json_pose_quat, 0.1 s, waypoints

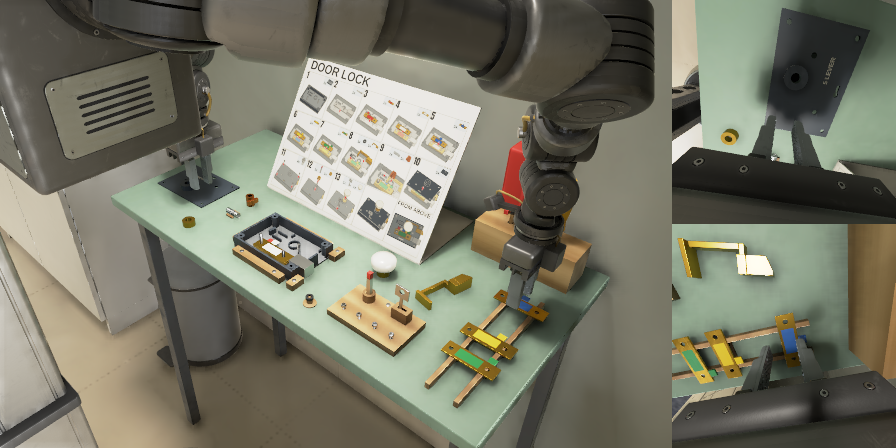R 530 -408 45, 0 1 -100, 100 1 0, 34. L 398 274 46, 0 0 -100, 100 0 0, 24. Base. Camera -173 -649 659, 60 56 -57, 68 -74 0
{"right": {"position": [0.530, -0.408, 0.045], "rotation": [0.002, -0.704, -0.710, -0.001], "gripper": 0.034}, "left": {"position": [0.398, 0.274, 0.046], "rotation": [0.002, -0.706, -0.708, -0.001], "gripper": 0.024}, "base": [0.000, 0.000, 0.000]}

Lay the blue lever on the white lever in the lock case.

{"right": {"position": [0.539, -0.428, 0.039], "rotation": [0.001, -0.708, -0.707, 0.000], "gripper": 0.035}, "left": {"rotation": [0.000, -0.707, -0.707, 0.000]}}
